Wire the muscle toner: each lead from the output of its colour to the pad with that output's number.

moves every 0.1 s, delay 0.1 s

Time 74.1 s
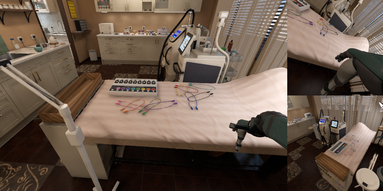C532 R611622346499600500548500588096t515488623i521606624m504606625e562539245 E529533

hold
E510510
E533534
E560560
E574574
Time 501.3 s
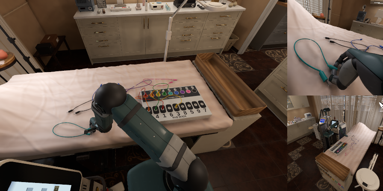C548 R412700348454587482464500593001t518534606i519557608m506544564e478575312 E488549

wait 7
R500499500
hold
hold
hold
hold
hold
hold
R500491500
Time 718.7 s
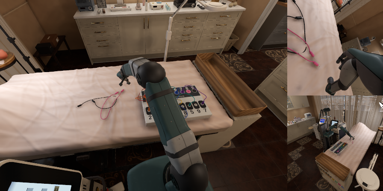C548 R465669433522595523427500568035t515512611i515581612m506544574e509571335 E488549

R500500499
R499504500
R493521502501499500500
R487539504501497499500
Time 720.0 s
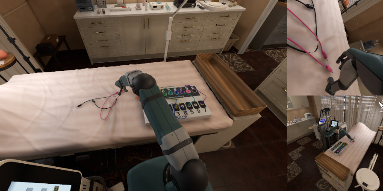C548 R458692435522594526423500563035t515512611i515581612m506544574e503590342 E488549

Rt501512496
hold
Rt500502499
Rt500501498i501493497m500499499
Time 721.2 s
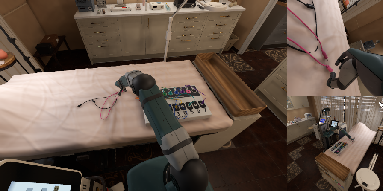C548 R458693435522594526423500563015t517525606i517568608m506543575e503590342 E488549

R498514503
R499512501
R500509500
R500506500
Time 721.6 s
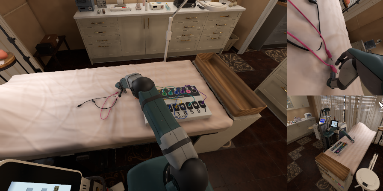C548 R457699436522594526423500563015t517525606i517569608m506543575e502596343 E488549

R500503500
hold
hold
Rt500505500i500495500
hold
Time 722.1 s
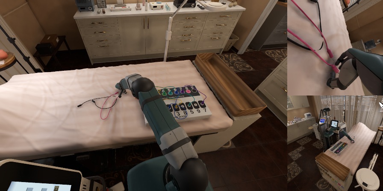C548 R457700436522594527423500563014t517526607i517568608m506543575e502597343 E488549

Ri500495500
Ri500495500
Rt500501500i500495500
Rt500497500i501495500
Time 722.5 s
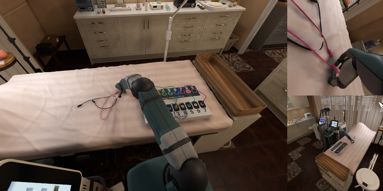C548 R457700436522594526423500563007t517530607i518562608m507543575e502597343 E488549

Ri501495500
Ri501495501
Ri500496501
Rt500499500i500495500
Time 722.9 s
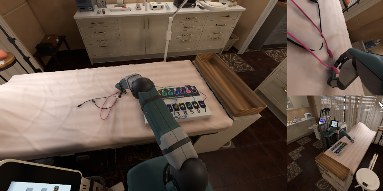C548 R457700436522594527423500563007t517528606i519556608m507543575e502597343 E488549

Ri500495500
Rt500503499i500498499m500500499
Rt501507498i501497497m500500497
Rt501510497i501494496
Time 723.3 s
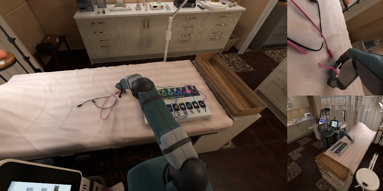C548 R457700436522594526423500563005t517528606i519553608m507543574e502597343 E488549

Rm500500497
Ri502493496m500500497
Rt500504497m500500497
R500501501m500500497
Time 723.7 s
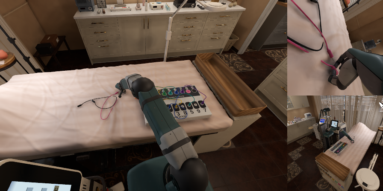C548 R457700436522594526423500563001t518533606i520555608m507543570e502596343 E488549

Rt499503497m500500497
hold
Rm500500497
hold
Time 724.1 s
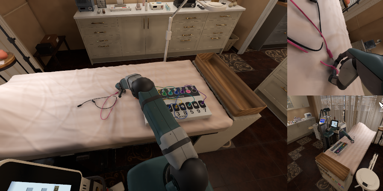C548 R457700436522594527423500563001t518533606i521555608m507543567e502596343 E488549

Rm500500497
hold
hold
R501500500497505503500t500503498i500491495m500501499
R501500500494510506500
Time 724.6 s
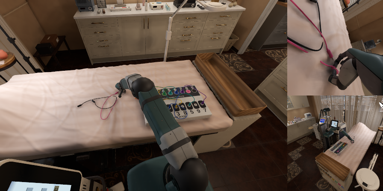C548 R457700436521594526423500564001t518533606i521555608m507543564e502596343 E488549

R501499500492513507500
R501499500492513508500t500499499i498495496m500501499
R501500501494513508500t500498499
R501500501494513508500m500501500
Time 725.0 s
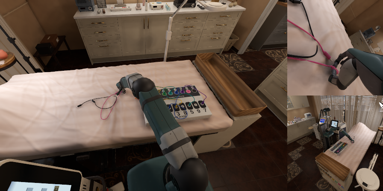C548 R457700435514598512437500577002t518533606i520555608m507545563e502597344 E488549

R500500500494513508500
R500500500495513508500i501496498
R501500500496513509500
R501500500496513509500
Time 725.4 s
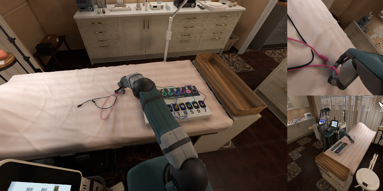C548 R457700435503600502453500588004t518531606i519554607m507545563e503598344 E488549

R501500500496513509500
R500499500497513509500
R500492500498508506500
R500483500
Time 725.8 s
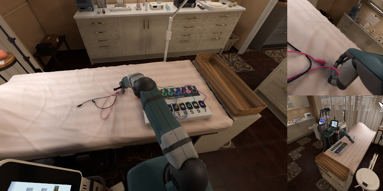C548 R456699435490599497471500596004t518531606i519554607m507545563e504597344 E488549

R500473500
R500466499500498499500
R500458498500497498500
R499453498500497498500
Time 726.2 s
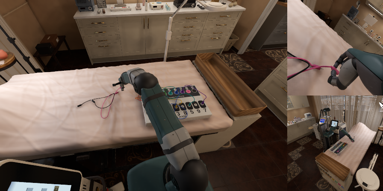C548 R457687435490600497470500596004t518531606i519554607m507545563e505589342 E488549

R498451496500497498500
R497450494501496498500
R497450492501496498500
R496450491500496498500
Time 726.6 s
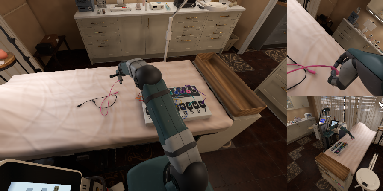C548 R456665433493600499465499594004t518531606i519554607m507545563e506576337 E488549

R496451491500496498500
R496451491500496498500
R496451491500496498500
R496450492501496498500
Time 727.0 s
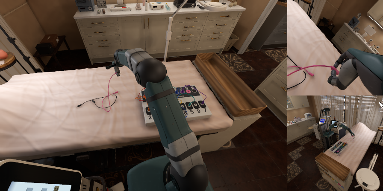C548 R454644429496600499460500592004t518531606i519554607m507545563e508565330 E488549

R496451493502496499500
R497450494503497500500
R498450497505498501500
R499451500507498502500
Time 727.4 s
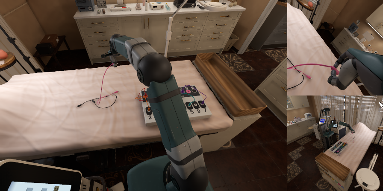C548 R453622426497600503455496589004t518531606i519554607m507545563e510558324 E488549

R501451503510499504500
R502451506512500506500
R502451508514501507500
R502453510515501508500
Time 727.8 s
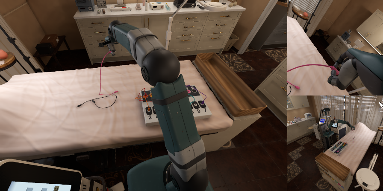C548 R453601429491598519456479587004t518531606i519554607m507545563e514551317 E488549

R503453510515501508500
R503452510515501507500
R503454510515501507500
R503456510514501507500
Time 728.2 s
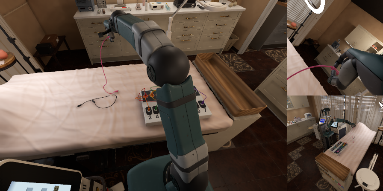C548 R454577434480588542461453579004t518531606i519554607m507545563e518546311 E488549

R502459506509501504500
R501462502
R500466500
R500468500
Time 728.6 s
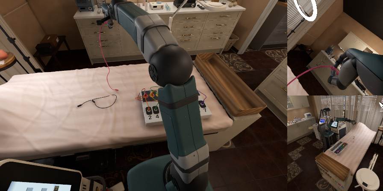C548 R454562436477584549463445575004t518531606i519554607m507545563e518545311 E488549

R500469500
R500470500
R500471500
R500474500
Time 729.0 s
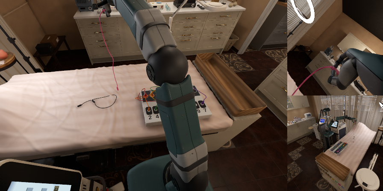C548 R454547436477584549463446576004t518531606i519554607m507545563e516548315 E488549

R500484500
hold
hold
hold
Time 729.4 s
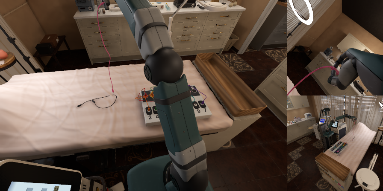C548 R454543436477584549463446576004t518531606i519554607m507545563e515550317 E488549

hold
hold
R497498495499499500500
R493496487498498500500
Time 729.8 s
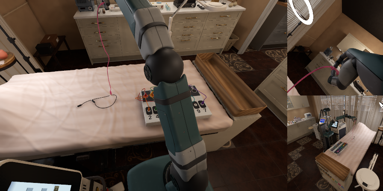C548 R454543436477584549463446576004t518531606i519554607m507545563e515550317 E488549

R487494476496497499500
R483493466495495497500
R480494461494494496500
R478495458493494496500t499501500i501495497
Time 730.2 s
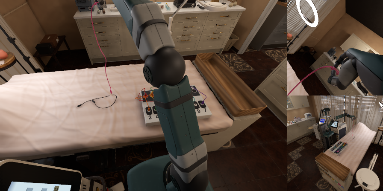C548 R448541424477587543458451576004t518531606i519554607m507545563e515547312 E488549

R477497457493493496500t499502500
R477498457493493496500t499503499i501494496
R477499457493493496500t500504498i501493495
R477500457493493496500t500505498i501492495
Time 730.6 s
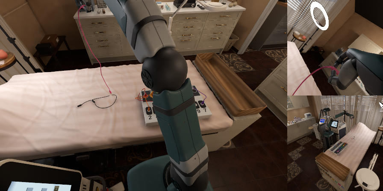C548 R439540406478592532447461576003t518532606i519554607m507545563e514544306 E488549

R477501457494492495500t500505497i502491494
R477500457494492495500
R478499459494493496500
R479500462494493496500
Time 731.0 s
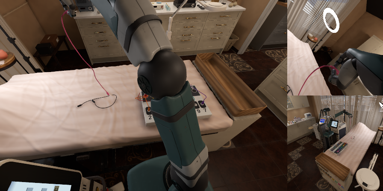C548 R430540387482596521437472572001t518533606i519555608m507545563e512542300 E488549

R484500471496494496500
R489499481497496498500t499501498i502492494
R494499490t498500499i501493495
Rt499497500i500495496
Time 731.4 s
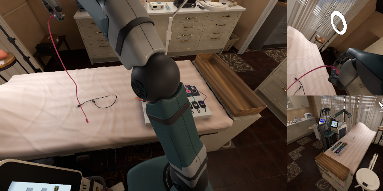C548 R424540376485598515431478569002t518533606i521554608m507545563e508543299 E488549

Rt499498500
hold
Rt500501499
Rt500503499i501495498
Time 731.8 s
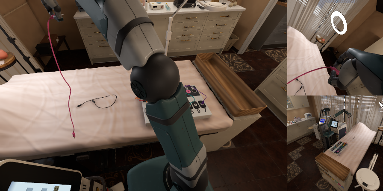C548 R424540376484598515431479569004t517530607i519553607m507545563e508543299 E488549

hold
hold
hold
hold
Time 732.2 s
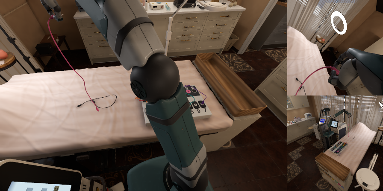C548 R424540376484598515431479569003t517531607i520554608m507545563e508543299 E488549

hold
hold
hold
hold
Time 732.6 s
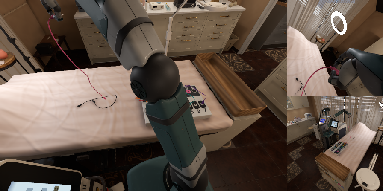C548 R424540376484598515431478569003t517531607i520554608m507545563e508543299 E488549

hold
hold
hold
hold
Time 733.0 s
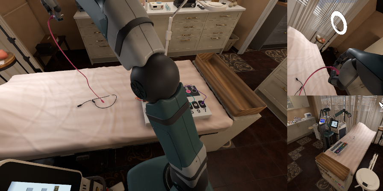C548 R424540376484598515431478569003t517531607i520554608m507545563e508543299 E488549

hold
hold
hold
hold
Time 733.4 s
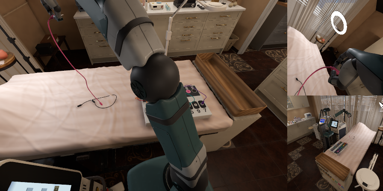C548 R424540376484598515431478569003t517531607i520554608m507545563e508543299 E488549

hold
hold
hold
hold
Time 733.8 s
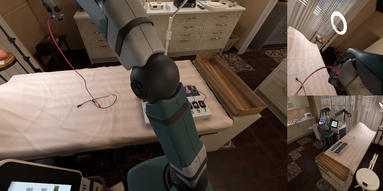C548 R424540376484598515431478569003t517531607i520554608m507545563e508543299 E488549

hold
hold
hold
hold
